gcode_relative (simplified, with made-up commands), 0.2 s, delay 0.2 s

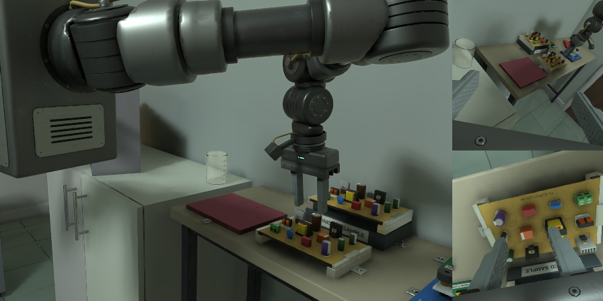R 426 -415 125, 14 -5 -99, 23 97 -2, 48. L 386 311 333, 42 -86 -28, -86 -47 17, 110. Base. Camera -278 -702 387, 79 57 -21, 59 -81 3

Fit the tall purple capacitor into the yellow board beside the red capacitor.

T1 G91 G1 X4.2 Y13.7 Z4.9 A-0.1 B-1.3 C0.5 S48.3
